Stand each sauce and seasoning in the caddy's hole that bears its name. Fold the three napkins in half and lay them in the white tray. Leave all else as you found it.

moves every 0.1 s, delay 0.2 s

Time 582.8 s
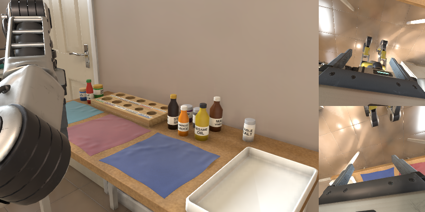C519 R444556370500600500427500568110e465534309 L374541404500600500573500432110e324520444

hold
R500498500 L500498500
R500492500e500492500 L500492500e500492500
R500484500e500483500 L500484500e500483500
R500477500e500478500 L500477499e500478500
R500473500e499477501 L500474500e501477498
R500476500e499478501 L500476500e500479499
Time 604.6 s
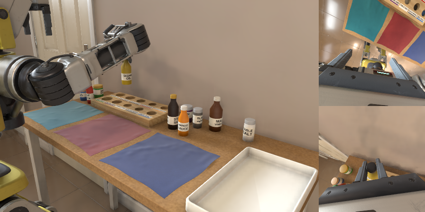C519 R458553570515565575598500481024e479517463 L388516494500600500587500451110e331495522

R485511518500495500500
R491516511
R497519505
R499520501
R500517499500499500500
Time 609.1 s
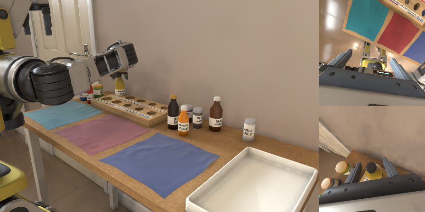C519 R448577582507564576600500491060e469532474 L388516494500600500587500451110e331495521

R499488486
R499485482
R500483479500501500500
R501482477500502500500
R504482473500504500500e514480484
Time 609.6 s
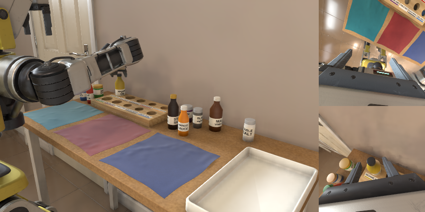C519 R447572577507564576600500491060e474528470 L388516494500600500587500451110e331495521

R507482470500507500500
R509483468500508500500
R510484469499509501500
R510486473499508500500
R508488477500507500500
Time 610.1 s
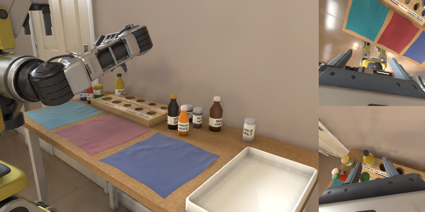C519 R451562559515564575598500480060e483518460 L388516494500600500587500451110e331495522

R506492483500505500500
R504495489499503500500
R502497495
hold
hold
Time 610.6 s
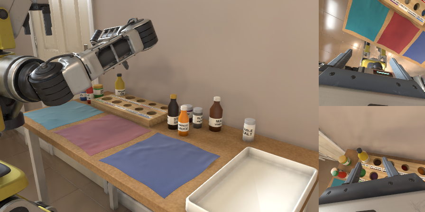C519 R454557550522564573596500471060e487514454 L388516494500600500587500451110e331495522

R505500496500501500500
R511500491500503500500
R517500486500504500500
R523500481500505500500e512497481
R530501475500507500500e515497475
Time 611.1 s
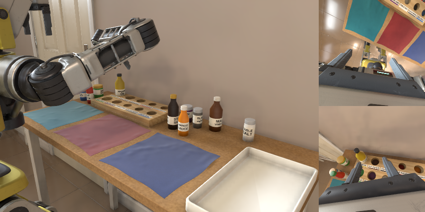C519 R456556548524564573595500469060e488513452 L388516494500600500587500451110e331495522

R535500471500508500500e518501471
R537500469500508500500e518503468
R537500468500509500500e516503467
R537500468499509500500e514504467
R537500469499509500500e513506467
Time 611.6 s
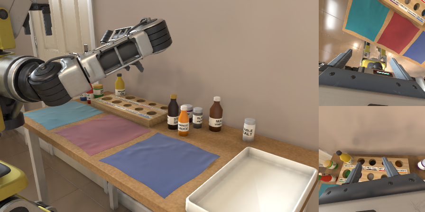C519 R475556532534564569590500455060e497513437 L388516494500600500587500451110e331495521

R538501468500509500500e512508465
R538501468500508500500e510509464
R537500468500508500500e507510466
R537500468500509500500e505511467
R537500468499509500500
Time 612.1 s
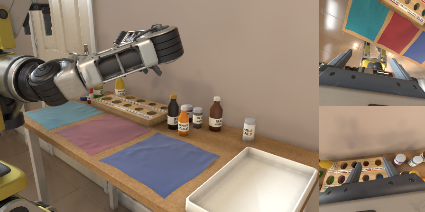C519 R496556514545564562581501441060e504517418 L388516494500600500587500451110e331495522

R538500468499509500500
R538500468500509500500
R537501469500509499500
R538503470500508499500
R539507473500508500500
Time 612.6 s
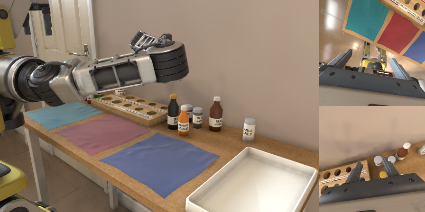C519 R516557496554564554570501429060e506525399 L388516494500600500587500451110e331495521

R537511479500508500500
R535514485500507500500
R533517489500506500500
R532520492500505500500e499502497
R530519494500505500500
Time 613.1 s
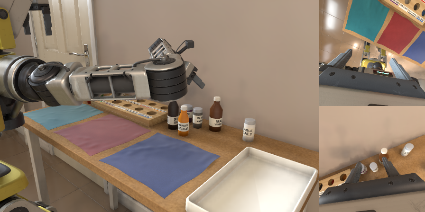C519 R535561485561564546560500420060e505533388 L388516494500600500587500451110e331495521

R525516496500504500500
R518514497500503500500
R513508498500502499500
R506504498
hold
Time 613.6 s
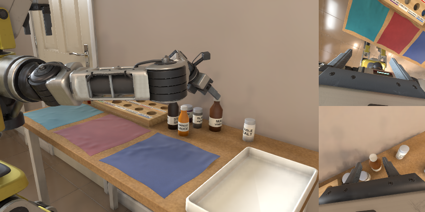C519 R550571482565564541553500415060e505534388 L388516494500600500587500451110e331495521

R500500500
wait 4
R500499501
hold
hold
hold
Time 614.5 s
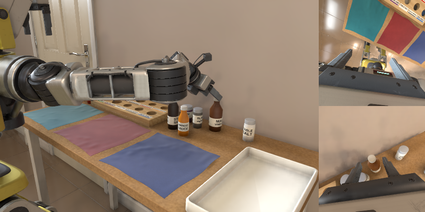C519 R551572482565564541553500415060e505534388 L388516494500600500587500451110e331495522

R503503502
R506506504
R509509506
R511511507
R512512507
R511512507
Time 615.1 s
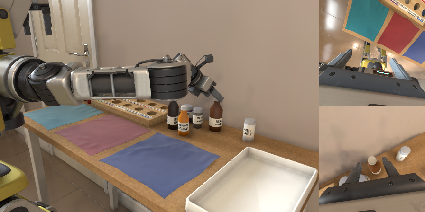C519 R553574483565564541553500415060e506534390 L388516494500600500587500451110e331495522

R509509506
R507507504
hold
hold
hold
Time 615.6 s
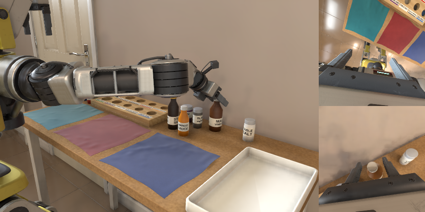C519 R559579487565564541553500415060e507533395 L388516494500600500587500451110e331495521

R500500501500500500460
R500500501500500500460
R500500500500500500460
R500500500500500500476
hold
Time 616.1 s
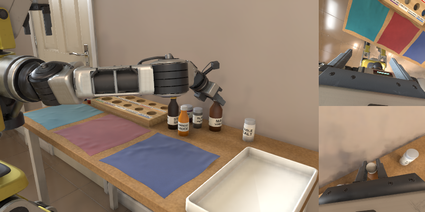C519 R559580487565564541553500415024e507533395 L388516494500600500587500451110e331495522

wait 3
R500494500
R499487499
R499477500
R499470500
R500465499e499491500
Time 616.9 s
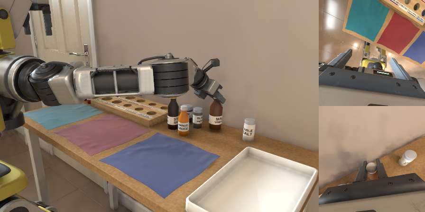C519 R559576487565564540553500415024e507533395 L388516494500600500587500451110e331495522

R499463499e498488499
R495462503
R491463507500498500500
R483468513500496500500
R475475519500494500500
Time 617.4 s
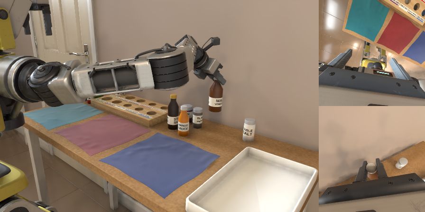C519 R557557488565564541553500415024e506528395 L388516494500600500587500451110e331495521

R468484525500492500500
R465490528501491500500
R463495529501491500500
R463497530500491500500e499489518
R463500530500491500500e498488520
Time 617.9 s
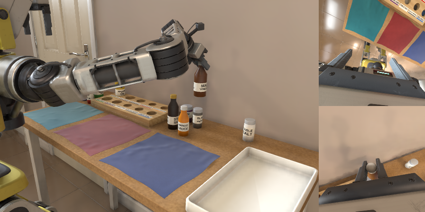C519 R544547498559564548563500422024e506523401 L388516494500600500587500451110e331495521

R463500530500491500500e498491521
R464502530500490500500e497492522
R464502530500490500500
R464502530500490500500
R463502530500490500500
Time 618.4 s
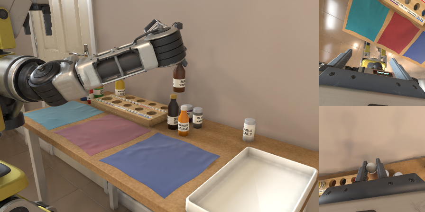C519 R522548517549564559577500436024e505518412 L388516494500600500587500451110e331495522

R464503530500491500500
R465504530500491500500e492494527
R465504531500491500500e491494527
R465505530500491500500e490497528
R465506530500491500500e489499529
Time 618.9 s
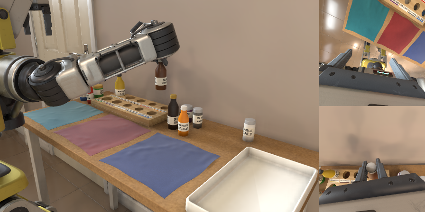C519 R502550534538565566587500451024e502515426 L388516494500600500587500451110e331495521

R466506531501491500500e488500529
R466507531501492500500e486501529
R466508531500492500500e484503530
R466508531500492500500e483504530
R467507530500492500500
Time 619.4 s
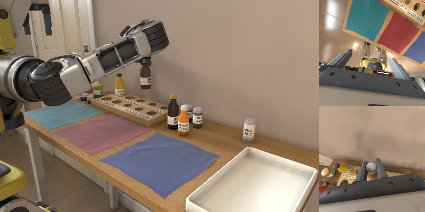C519 R483554551526564572594500465024e495515442 L388516494500600500587500451110e331495522

R468507529500492500500
R471508527500492500500
R477510521501494500500
R484513513501496500500
R492517507
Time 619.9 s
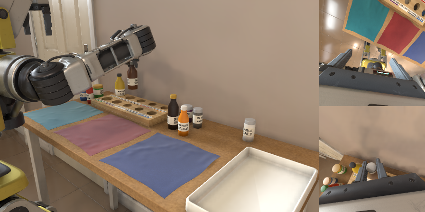C519 R466559567515565575598500480024e485518458 L388516494500600500587500451110e331495522

R497519503
R500517500
R500512499
R500506499
hold
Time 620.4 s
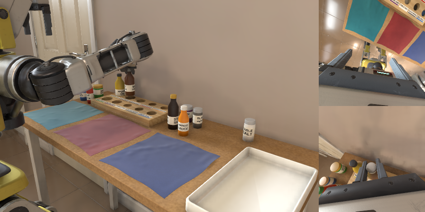C519 R463568570513564575598500482024e483523462 L388516494500600500587500451110e331495522

hold
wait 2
R500503499
R501507499
R501509500e499501501
R500509500
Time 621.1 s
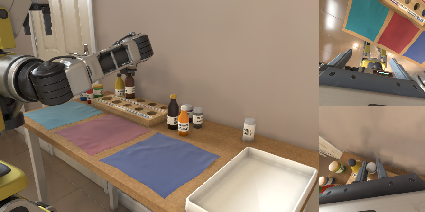C519 R463570570513564575598500482024e483525462 L388516494500600500587500451110e331495522

R499508500
R499508499
R500507499
R500506499
R500504500
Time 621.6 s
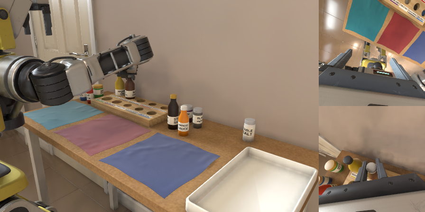C519 R463575570513564575598500482024e483526463 L388516494500600500587500451110e331495521

hold
hold
hold
R500500500500500499531
hold
R500500500500500500500
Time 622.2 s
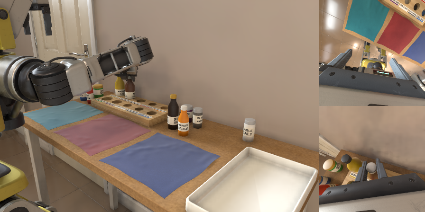C519 R463577570513564575598500482024e483527463 L388516494500600500587500451110e331495521

hold
hold
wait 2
R499497496
R498493491
R498487486
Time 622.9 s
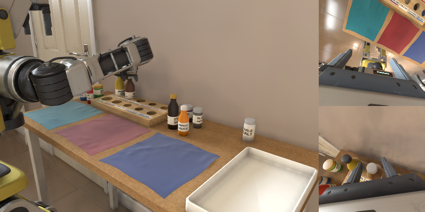C519 R463576569514564575598500482055e483527463 L388516494500600500587500451110e331495521

R498484481
R499483477500501500500
R500484474500502500500
R505484470500505500500e511484480
R509485466499507500500
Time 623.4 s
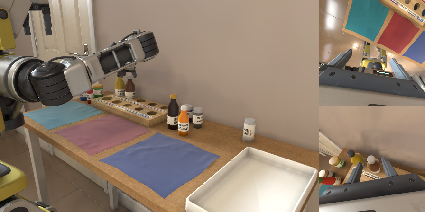C519 R462569559514564576598500481055e488522457 L388516494500600500587500451110e331495521

R512487464499509500500
R513489465500509500500
R512491469500508500500
R511492474499507500500
R508494481499506500500
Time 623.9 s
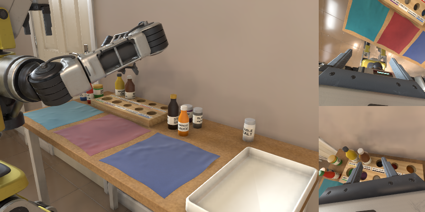C519 R467561541525564573595500468055e494516444 L388516494500600500587500451110e331495522

R505496488500504500500
R502499494
hold
hold
hold
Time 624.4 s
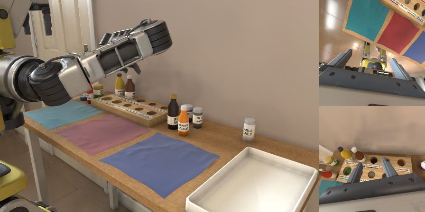C519 R470559533530564571592500461055e497514438 L388516494500600500587500451110e331495522

R504500496500501500500
R508501490500502500500
R513501484500504500500e506498485
R517502479500505500500e507499480
R522503473500506500500e510504474
R526504468499507500500e511507469
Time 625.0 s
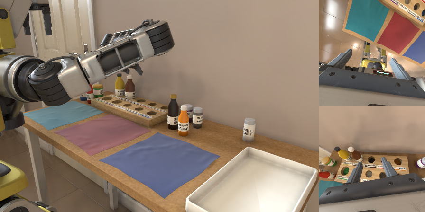C519 R473559529533564570591500458055e499514434 L388516494500600500587500451110e331495522

R528504466499508500500e511508466
R528504465500508500500e509510465
R528503465500508500500e508511462
R528504465500508500500e506513462
R527505466500507500500e504516462
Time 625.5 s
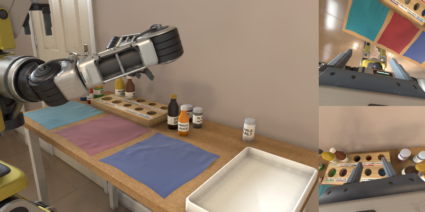C519 R487561512541564565584500446055e504518417 L388516494500600500587500451110e331495521

R526506468499507500500e502516465
R524509472499506500500e500516469
R522511477500505500500
R520513481500504500500
R517513483500503500500
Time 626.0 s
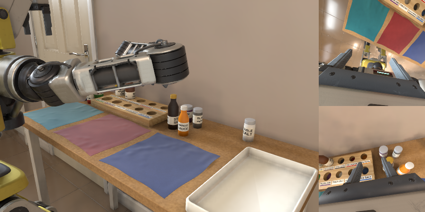C519 R502564494549564559577500436055e506527397 L388516494500600500587500451110e331495522

R512510487500502500500
R509507492500502500500
R504504496
hold
R500500500
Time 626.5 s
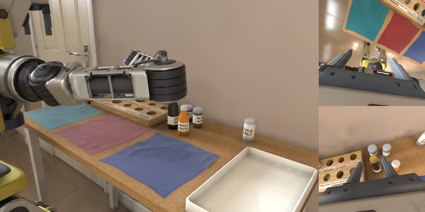C519 R510570486552564556573500432055e505534387 L388516494500600500587500451110e331495522

hold
R501501501
R502503503
R505506505
R507509507
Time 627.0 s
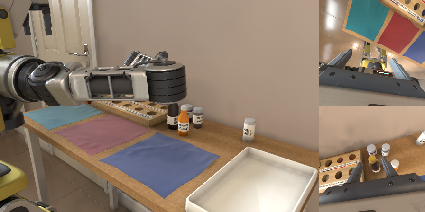C519 R510570486552564556573500431055e505534386 L388516494500600500587500451110e331495522

R509511509
R509511510
R509511509
R508510507
R506507505
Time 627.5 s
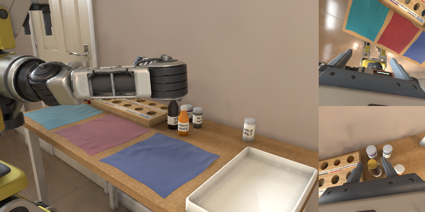C519 R515576490552564556573500431055e506533390 L388516494500600500587500451110e331495522

R503503503
hold
R500500500
hold
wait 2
R500500500500500500460
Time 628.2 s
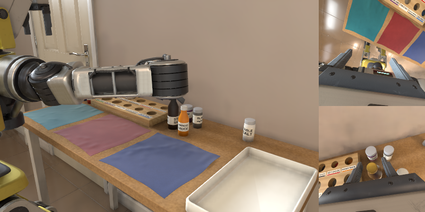C519 R517578492552564556573500431055e506533392 L388516494500600500587500451110e331495522

R500500500500500500460
R500500500500500500466
hold
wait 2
R500494500
R500487500
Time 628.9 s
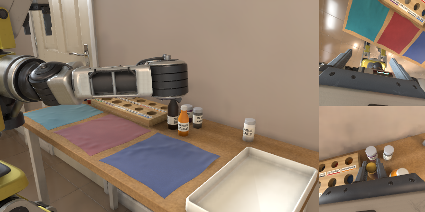C519 R517578492552564556573501431024e506533392 L388516494500600500587500451110e331495522

R500477500
R499470501e499491499
R495468507500498500500e499485505
R491470514500497500500e500485513
R484478525500495499500e501483524
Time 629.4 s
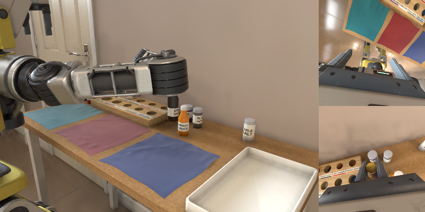C519 R517568493552564556573501432024e506531392 L388516494500600500587500451110e331494522

R477487534500493499500
R474492539500492500500
R474494540500492500500
R474496540501492500500
R474497540501491500500e493488537
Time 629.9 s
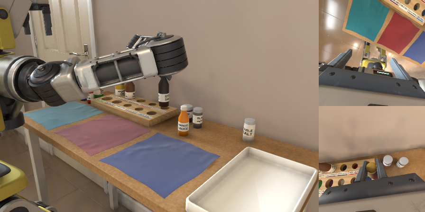C519 R506559509545565561580500441024e506522406 L388516494500600500587500451110e331495521

R475498540500491500500
R476498540500491500500
R476500541500492500500
R476502541500492500500
R477502541501491500500e485498535
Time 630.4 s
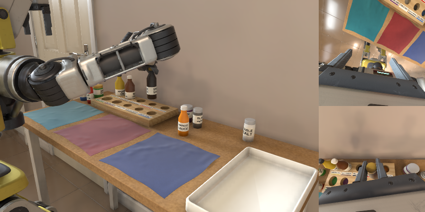C519 R492558532535565568589500454024e502517426 L388516494500600500587500451110e331495522

R478502539501492500500
R480503535500493500500
R484505529500494499500
R490511518501496499500
R495516508501498500500
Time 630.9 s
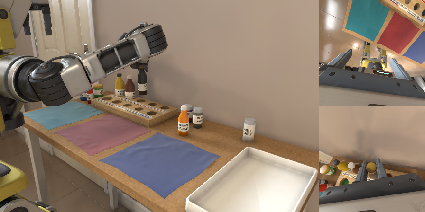C519 R480560553524565572595500468024e494517445 L388516494500600500587500451110e331495521

R499516503
R501513501
R501507499
hold
R500499499
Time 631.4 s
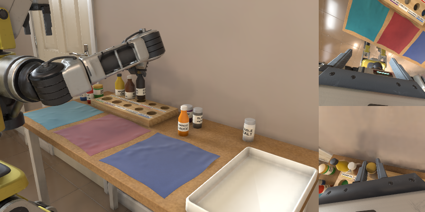C519 R478568557523564573596500470024e492521451 L388516494500600500587500451110e331495521

hold
R500500500
R499503500
R499506500
R499508500
R500508500
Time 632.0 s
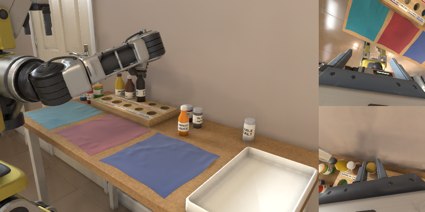C519 R478569557523564573595500470024e492522451 L388516494500600500587500451110e331495521

R500509500e499501502
R500508499
R500507500
R500507499
hold
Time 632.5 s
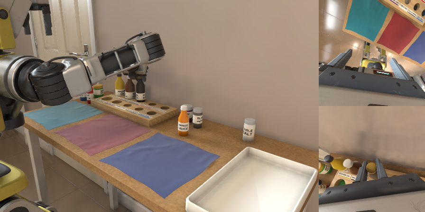C519 R478574557523564573595500470024e492523451 L388516494500600500587500451110e331495521

R500500500
hold
hold
R500500500500500500531
hold
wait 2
